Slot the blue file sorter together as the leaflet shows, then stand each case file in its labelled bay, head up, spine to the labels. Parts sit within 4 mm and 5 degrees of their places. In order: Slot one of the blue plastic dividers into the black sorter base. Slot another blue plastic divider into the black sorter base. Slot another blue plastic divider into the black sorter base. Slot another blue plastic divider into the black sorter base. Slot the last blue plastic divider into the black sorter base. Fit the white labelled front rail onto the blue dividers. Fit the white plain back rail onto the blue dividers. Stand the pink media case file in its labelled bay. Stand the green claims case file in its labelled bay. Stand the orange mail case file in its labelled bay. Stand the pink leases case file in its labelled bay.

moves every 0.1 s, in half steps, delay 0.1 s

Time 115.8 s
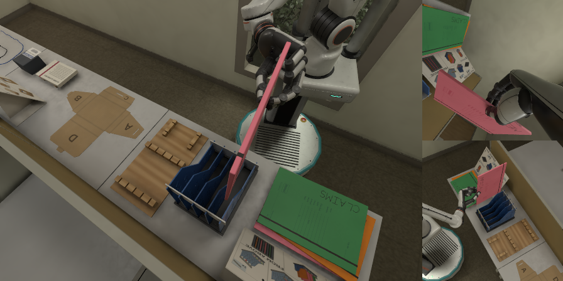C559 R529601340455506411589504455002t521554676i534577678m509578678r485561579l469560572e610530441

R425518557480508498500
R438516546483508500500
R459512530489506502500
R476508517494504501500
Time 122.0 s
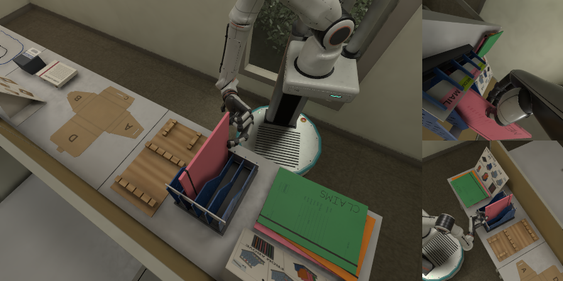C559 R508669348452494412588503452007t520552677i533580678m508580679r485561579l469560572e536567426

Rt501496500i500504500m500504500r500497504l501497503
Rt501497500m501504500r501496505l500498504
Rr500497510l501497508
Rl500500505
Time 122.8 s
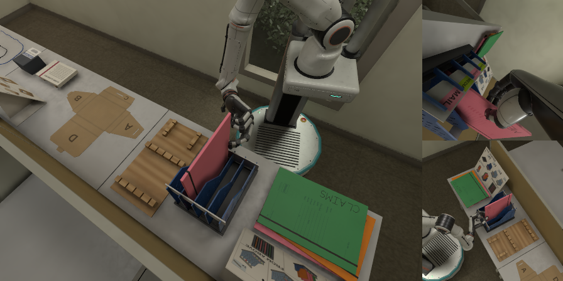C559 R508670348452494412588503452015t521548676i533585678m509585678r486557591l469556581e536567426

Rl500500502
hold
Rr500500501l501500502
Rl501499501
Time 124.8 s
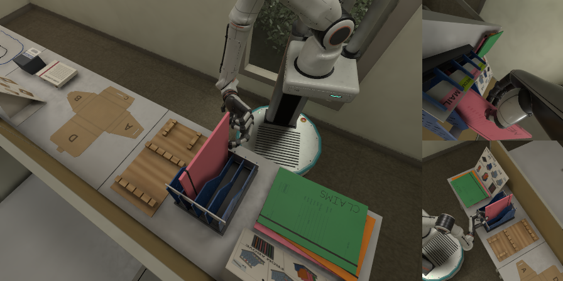C559 R508670348452494412588503452015t521548676i533585678m509585678r486557594l470555584e536567426

hold
hold
hold
hold
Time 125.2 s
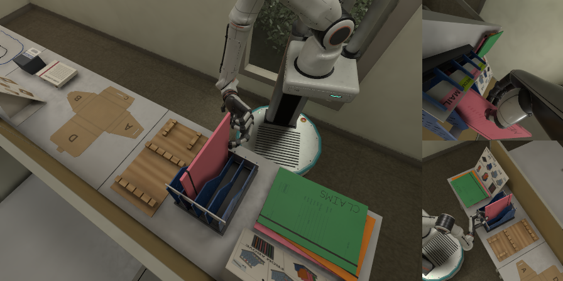C559 R508670348452494412588503452015t521548676i533585678m509585678r486557594l470555584e536567426

hold
hold
hold
hold
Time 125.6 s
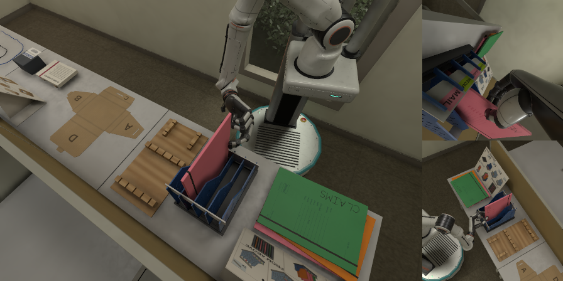C559 R508670348452494412588503452015t521548676i533585678m509585678r486557594l470555584e536567426

hold
hold
hold
hold
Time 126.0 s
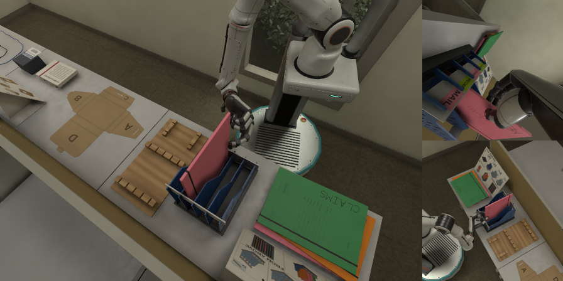C559 R508670348452494412588503452015t521548676i533585678m509585678r486557594l470555584e536567426

hold
hold
hold
hold
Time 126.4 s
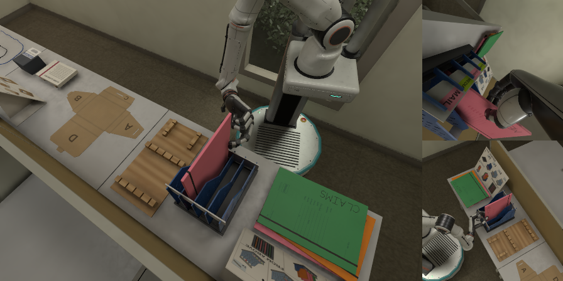C559 R508670348452494412588503452015t521548676i533585678m509585678r486557594l470555584e536567426

hold
hold
hold
hold
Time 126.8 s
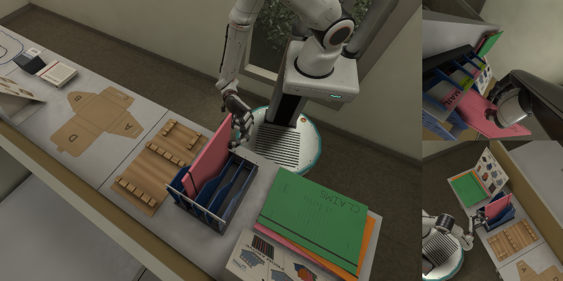C559 R508670348452494412588503452015t521548676i533585678m509585678r486557594l470555584e536567426

hold
hold
hold
hold
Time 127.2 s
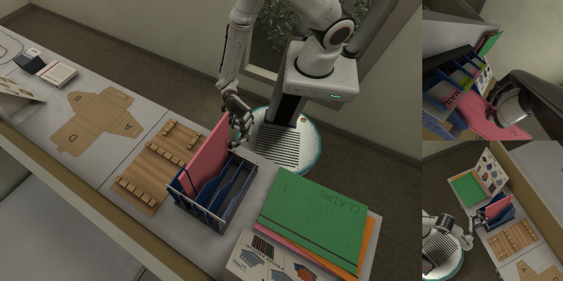C559 R508670348452494412588503452015t521548676i533585678m509585678r486557594l470555584e536567426

hold
hold
hold
hold
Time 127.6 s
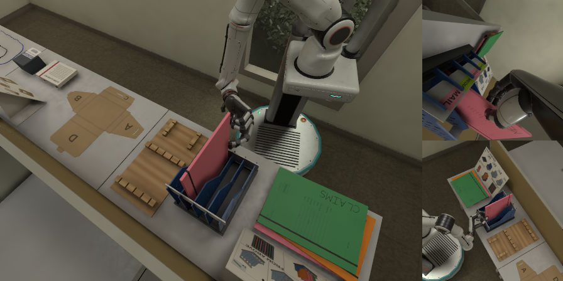C559 R508670348452494412588503452015t521548676i533585678m509585678r486557594l470555584e536567426

hold
hold
hold
hold
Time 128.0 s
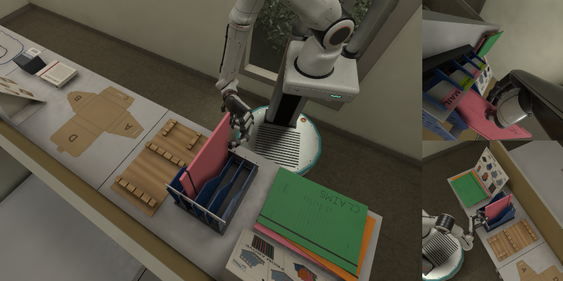C559 R508670348452494412588503452015t521548676i533585678m509585678r486557594l470555584e536567426

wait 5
Rt500498501i500502500m500502500
hold
hold
Rt500499500
hold
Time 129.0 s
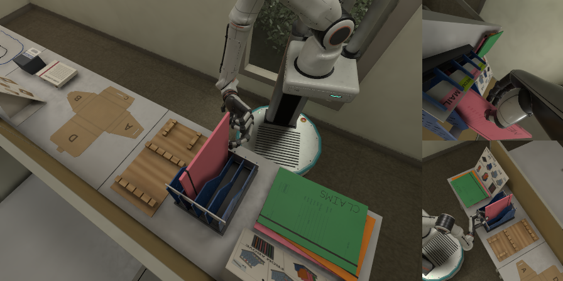C559 R508670348452494412588503452019t521546677i533587678m509587678r486557594l470555584e536567426

hold
R507498510
R515498520
R525498535
R538500539t500504500i500497500m500497500
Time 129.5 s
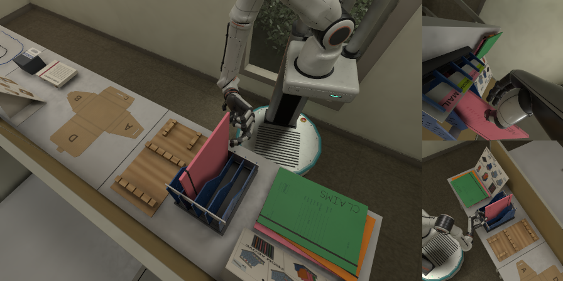C559 R510669351452494412588503452019t521546677i533587678m509587678r486557594l470555584e536567427

R561502514t500506500i500495500m500494500
R585502480t500506500
R598502455t500506500i500495500m500494500
R599502447t500505500i500495500m500494500
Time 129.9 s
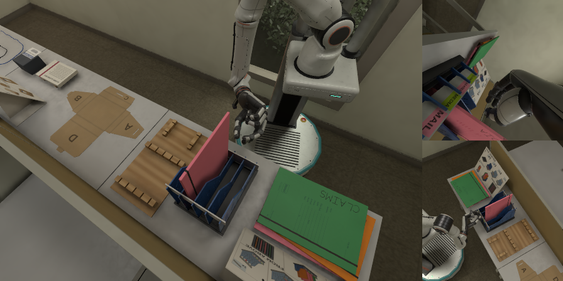C559 R525670352452494413588503452009t521551677i533582678m509581678r486557594l470555584e537565428

R597504443t500505500i500495500m500494500
R594506439t500505500i500494500m500495500
R592508433t500503499i500498499m500498499
R590508429t501514495i499493497m500493496r500501497l500501498
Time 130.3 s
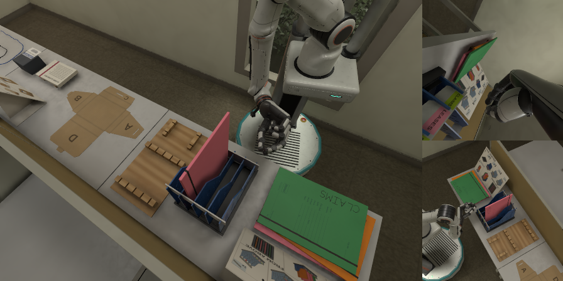C559 R545671339451494413587503451000t521557677i534576678m509574678r486557594l470555584e542565412

R584508427501498498500t503525490i497488495m499488494r500500496l501500496
R582510423503498495500t504533486i496484494m499484492r500500496l501501496
R575512418508500489500t503525490i497488496m499488494r500500496l501501496
R568512414512500484500t502516493i499493497m499492496r500500496l501501496
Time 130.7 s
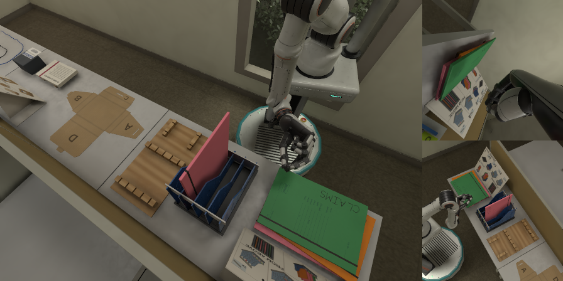C559 R562674322451498413587502451000t522562675i533573677m510572677r486557590l470556581e555566390

R559512407515500479500t501509496i500496498m498496498r500500496
R551514401518500478500t500501499i501500500m499500500r500501496l500501497
R539518400519502477500t500499500i500501501m499501501r500501496l500500497
R528520398520502475500l500501497
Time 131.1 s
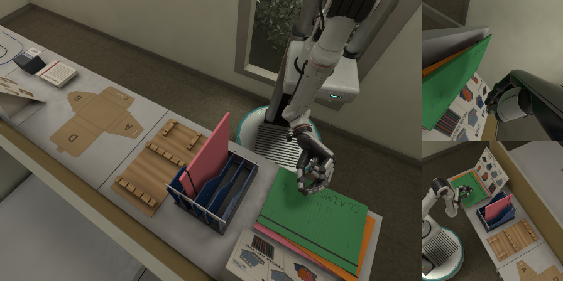C559 R574678302450515415586495449000t522561675i534574678m509573677r486557585l470558576e577562379

R512524396522502472500r499502499l500501500
R501530395524502470500r499502501l500500502
R487536400525500471500
R475538407524500473500i500499499r500500502
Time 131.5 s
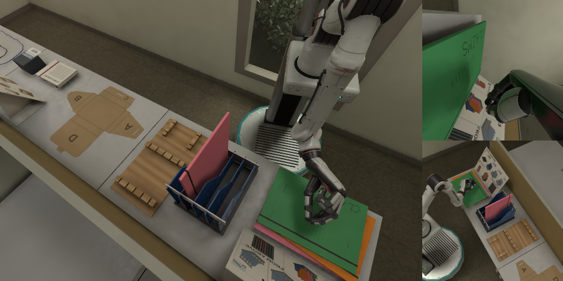C559 R576688277454541421582487445000t522560676i534575678m508573678r486559584l469558576e586563375

R468538421521502473500l501500501
R468534438517502476500m500499499
R476524458513502482500t500502500i499499500
R482516477507500490500
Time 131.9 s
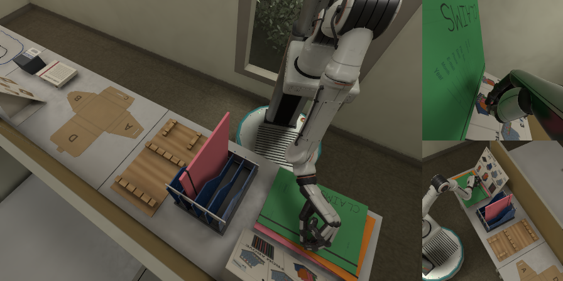C559 R571696264460557429579482441000t522560676i534575678m508573678r486559585l470558577e583568371

R490506490503500495500m501499500
Ri499498499
hold
Ri500498499
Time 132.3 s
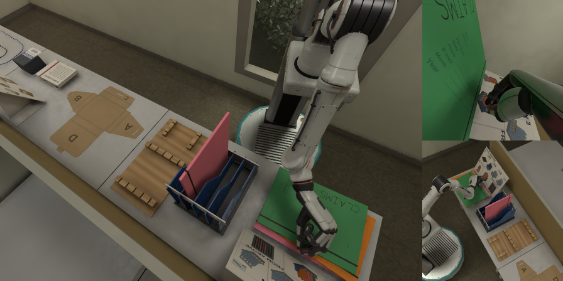C559 R569698262462560430578481440000t522560676i533575678m509573678r486559586l470558577e582570370

hold
R500506500
R500516497
R501524496
R501526498
R506518512
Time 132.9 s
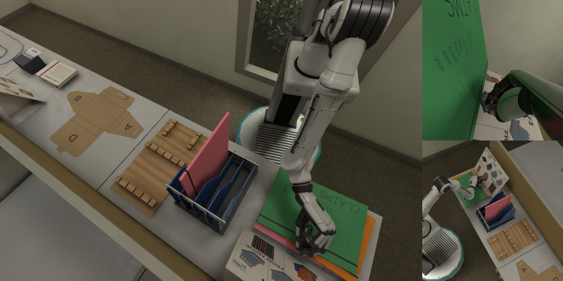C559 R569701261462561430578481440000t522560676i534574678m509573678r486559586l470558577e581573368

R515508528
R521500537
R519500538
R515500530
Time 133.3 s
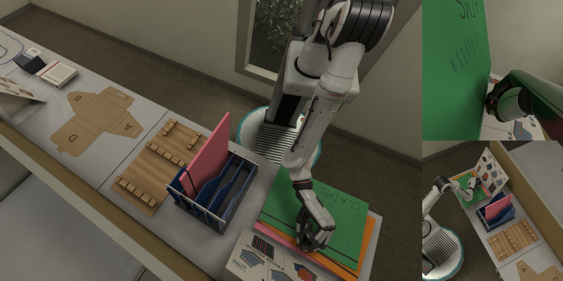C559 R572704265462560430578481441000t522560676i534574678m509573678r486559586l470558577e582573368

R509496521
R503488510
R500478503m500499499
R504466505507496500500t499498500i500502500m500503500r500499502l501499502
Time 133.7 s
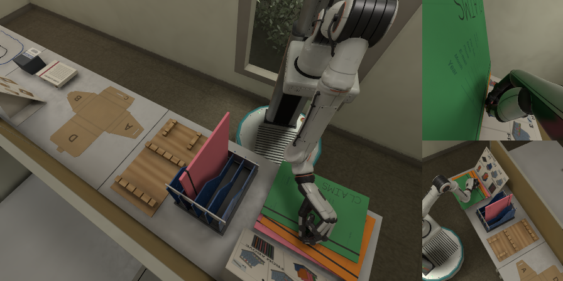C559 R574703270461560430578481441000t522560676i534574678m509573678r486559586l470558577e583571369

R513458516516492502500t499491500i501509500m500510500r500500503l501498504
R523458533524490507500t499486501i500512501m500514501r500501505l501498505
R534464549529488511500t500487500i500511500m500512500r500501504l500498504
R538468557530486514500t500492500i499506500r500500503l500500503
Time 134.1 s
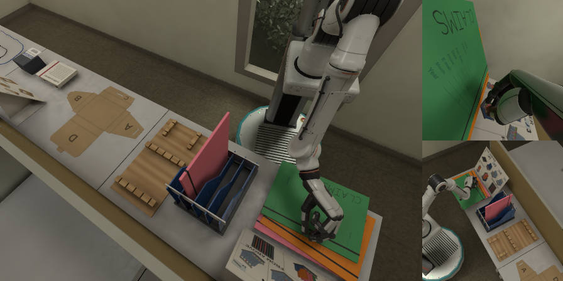C559 R577696274463566435581489443008t521552676i534582678m509582678r486559589l470556581e586561376

R539472559530486516500t500497500r500499502l500500502
R540476561531488519500
R542480562528488522500r500499502
R540484561526486526500
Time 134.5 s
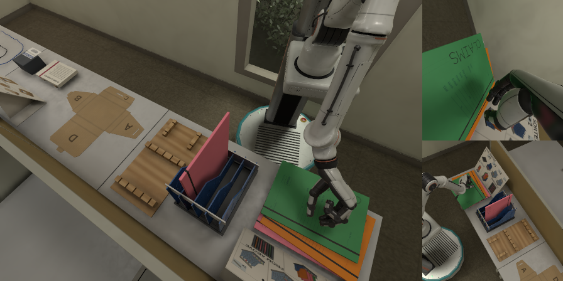C559 R585691287460574446587511452022t521545677i533588678m509588678r486558592l470555584e593549387

R539488562523486526500r500499501
R539490559520486527500
R537494558519486528500
R538496557518486530500
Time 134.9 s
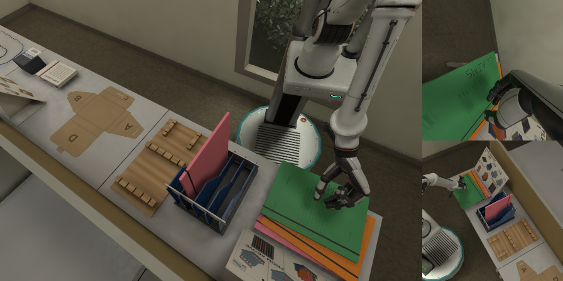C559 R593688300451573453587535465022t521545677i533588678m509588678r486557594l470555584e602541397

R537500555515486530500
R535506554512484531500
R532510555511484530500
R530510551508482530500
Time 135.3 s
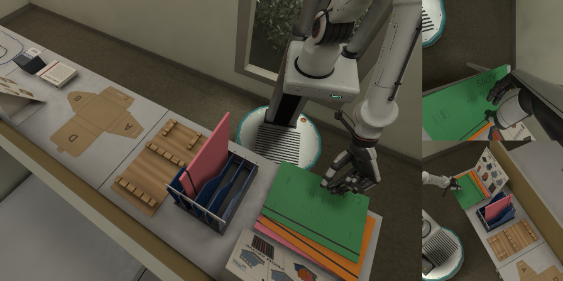C559 R600687311440566454579558480022t521545677i533588678m509588678r486557594l470555584e609538402

R527512548507482532500
R525512545505482531500
R523514543505482531500
R520516541505480531500
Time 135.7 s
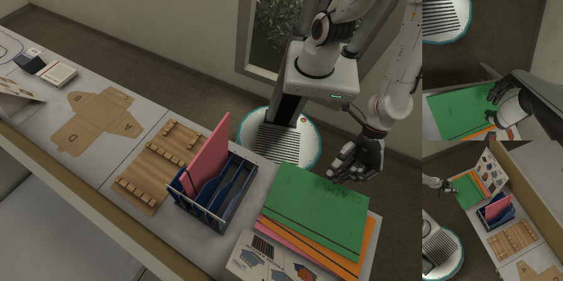C559 R605688321433553448565575493022t521545677i533588678m509588678r486557594l470555584e616538404

R518518537504480530500
R516520533501478530500
R514520532499478529500
R512522531499478529500
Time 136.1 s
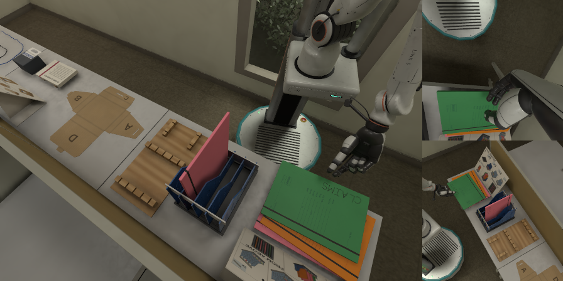C559 R609691328431538438546589503022t521545677i533588678m509588678r486557594l470555584e624541400

R510524527498478528500
R507530522498478528500
R503532520496476527500
R501536516494476525500
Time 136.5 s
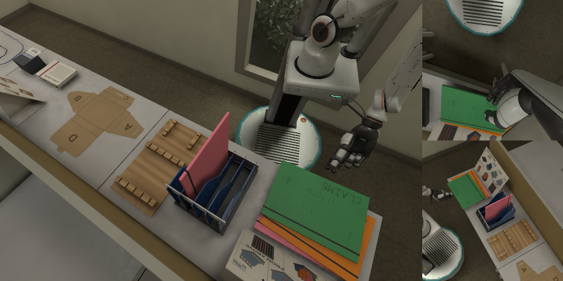C559 R612696333436523427525596508022t521545677i533588678m509588678r486557594l470555584e635548394

R499542512491476526500
R497544505492480521500
R496532502494486513500
hold
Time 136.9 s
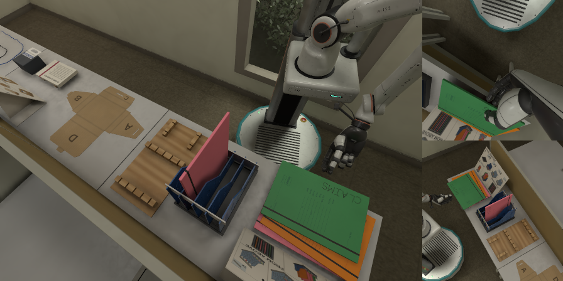C559 R613704334446507416506600505022t521545677i533588678m509588678r486557594l470555584e648563385

hold
R499498502
hold
hold
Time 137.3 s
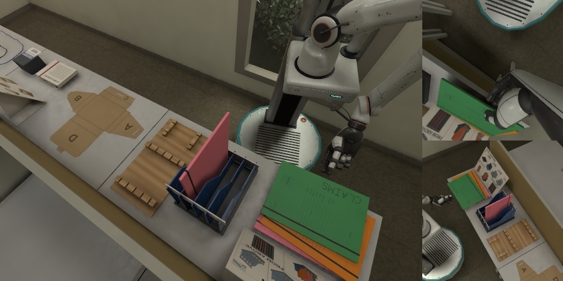C559 R613705334449505414504600504022t521545677i533588678m509588678r486557594l470555584e650566383

hold
R497500500
hold
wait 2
R494506498499498502500
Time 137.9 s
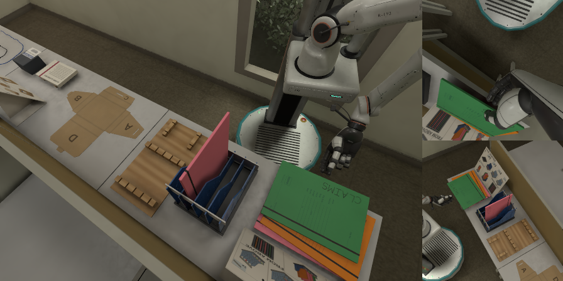C559 R612706334449505414504600504022t521545677i533588678m509588678r486557594l470555584e650566383

R489512495498496503500
R485518490497494505500
R483520483494494505500
R480514476
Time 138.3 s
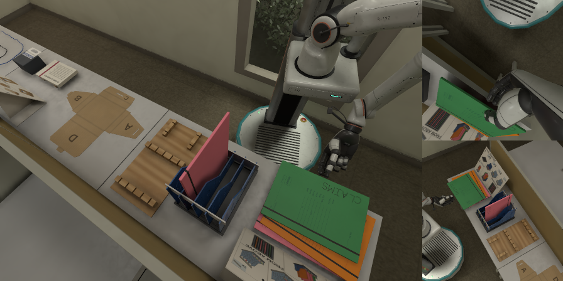C559 R610709332451502413501600502022t521545677i533588678m509588678r486557594l470555584e650570380

R479506471499498502500t500503500i500498500m500498500
R484500474t500505500i500496500m500495500
R488498482t500505500i500496500
R494498491t500505500i500496500m500495500
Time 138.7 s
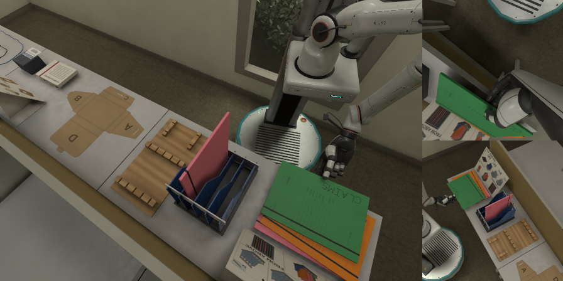C559 R607710326452500412499600500016t521548677i533585678m509585678r486557594l470555584e646574374

Rt500504500i500496500m500495500
Rt500504500i500496500m500495500
Rt500504500i500495500m500495500
Rt500499500i500495500m500499500
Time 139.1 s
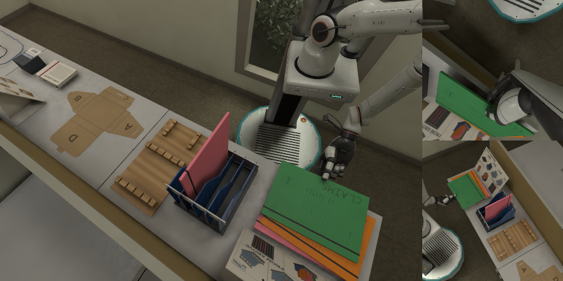C559 R607710325452500412500600500007t521552677i534581678m509580678r486557594l470555584e645573374

Rt500501500i500499500
Rt501514496i499495498m499494497r500500498l500501499
Rt503528490i498490495m499488494r500500496l501500496
R499496502t504535485i496484493m499483491r500500496l501501496
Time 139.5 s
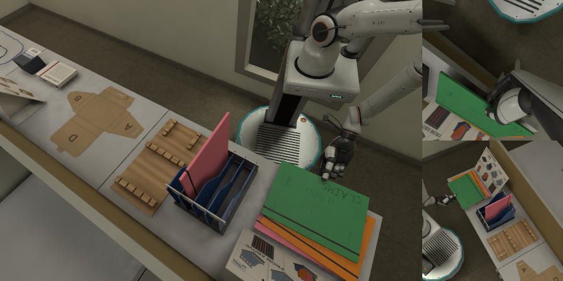C559 R606710325452500412500600500004t521553677i534579678m509579678r486557593l470556584e645573374

R497488500r500500496l501501496
R497474500i496484494m498483492r500500496l501501496
R496450495r500500496
R494430491498502499500r500501496l500501497
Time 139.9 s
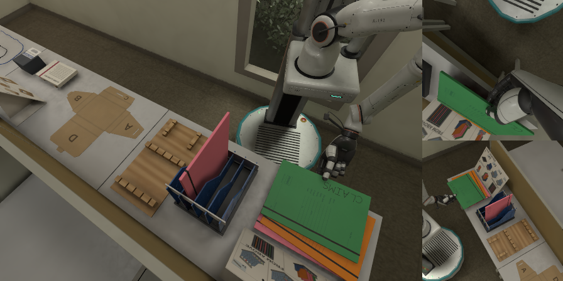C559 R606706325452500412500600501002t521555676i533579678m508579678r486557587l470557578e643571375

R490416486496504495500r499501496l500501497
R487408481494506491500
R483402476492510487500t504534485r499501496l500501497
R482398470490512483500
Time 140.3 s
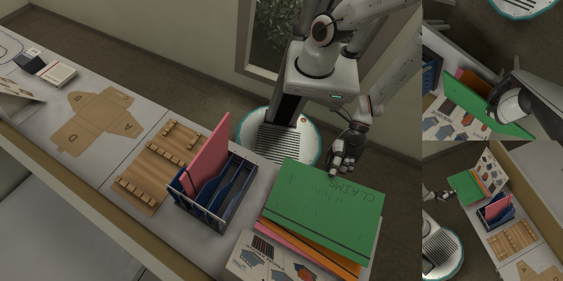C559 R604688321450502413505600499002t521554677i532579678m507577677r486558583l470558575e634554386

R479396468488514479500
R475396465486514475500r500502499l500501499
R474394467485514472500
R472396470485512472500
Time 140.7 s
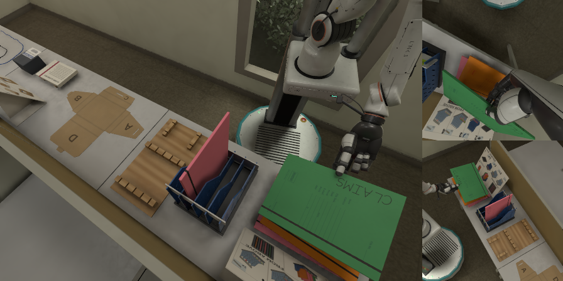C559 R599666314442506418522597491002t521554677i532578678m507577677r486559580l469559573e619538406

R469394471485510472500t503534485m500485493r500502499
R466396471485510472500
R465394473484508471500
R463394476484506471500
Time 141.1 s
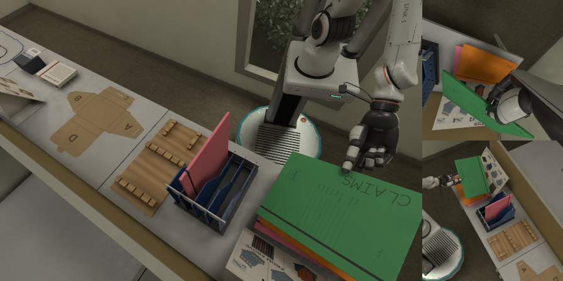C559 R593644308438512422542588480002t521554677i532578678m508577678r486561580l469559572e609531429

R459394481484502471500
R454398485483500468500
R451406493485500470500
R451414497485498472500
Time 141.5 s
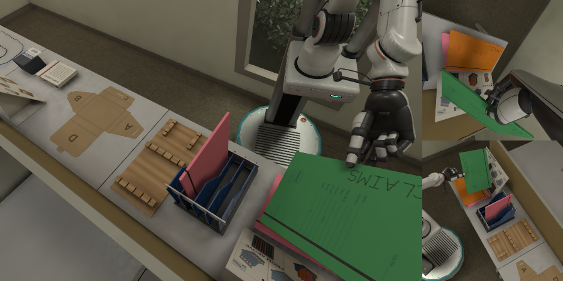C559 R584623304441518421562572470002t521554677i532578678m508577678r486561580l469559572e607530448

R448418505482496473500
R442422513481494472500
R435434523478494472500
R430448534478494472500
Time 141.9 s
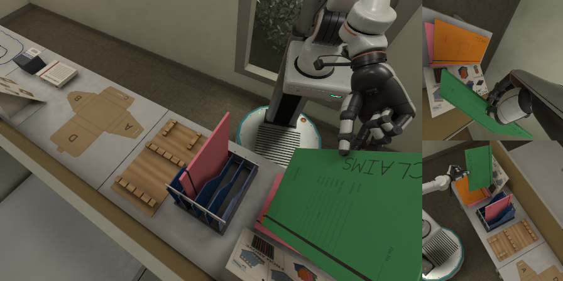C559 R573607306449521417578552466002t521554676i532578678m508578678r486561580l469559572e612532458

R426464543474494474500
R421478552471496475500
R420494561470500476500
R421504567471504479500
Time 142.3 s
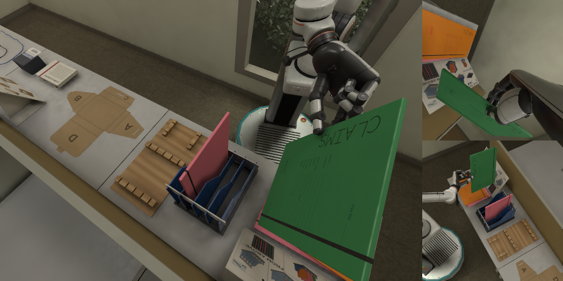C559 R558600316458516411589528463002t521555676i532578678m508578678r486561580l469559572e619532454

R420512571468508482500
R422518575467510484500
R429520570470510486500
R441520559474512491500
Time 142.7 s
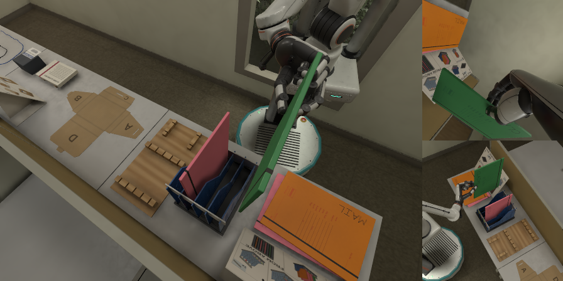C559 R541601332456502410590505456002t521555676i532579678m508578679r486561580l469559572e614530444

R458518542480510493500t502532486m500483491
R473512528488508496500
R486508512493506500500
hold
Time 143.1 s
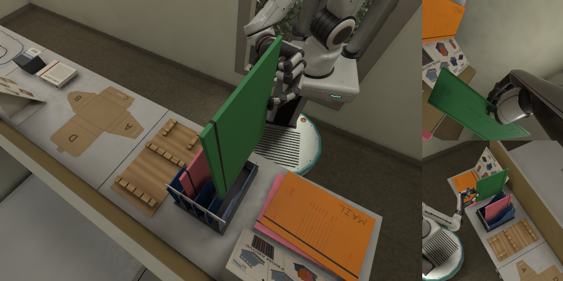C559 R532603340451494413587496451002t521555676i533579678m510578679r486561580l469559572e603530439

hold
R502500501
R502500501
R500506500500500503500
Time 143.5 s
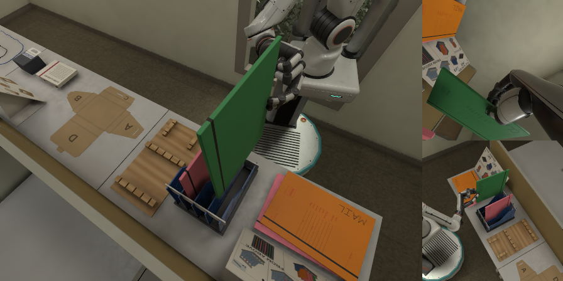C559 R532604340450493414587496450002t521555676i533579678m510578679r486561580l469559572e602530438

R502516497499498504500
R503534495500494507500
R503552495500494510500
R501572496500496507500
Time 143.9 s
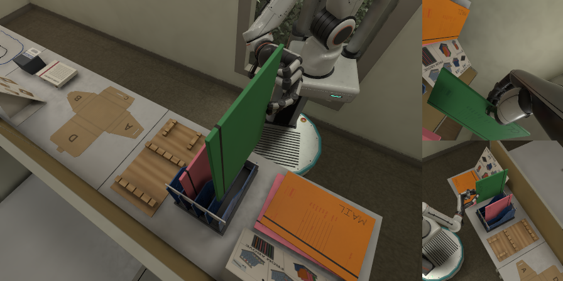C559 R533609340453492412588499453002t521555676i533579678m510579679r486561580l469559572e598531437

R497588493m497482490
R494594491
R492594487
R492584484
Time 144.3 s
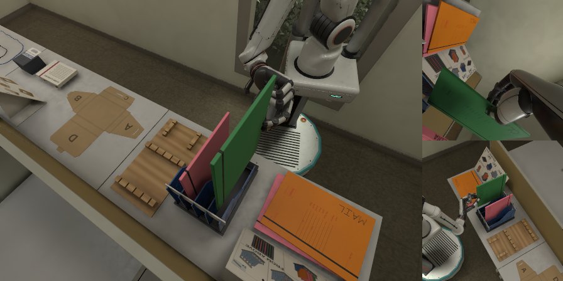C559 R532628338454490412589501454002t521555676i532579678m508578679r486561580l469559572e579535429

R492570487
R496550492
R498532496
R501514498
